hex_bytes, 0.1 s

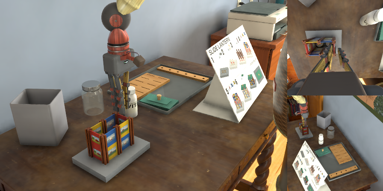R -82 466 859, 0 100 0, 61 0 79, 20. Base. Camera 629, -1 45 89, 100 3 0

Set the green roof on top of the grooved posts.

8178937D3800804737AE8800800800
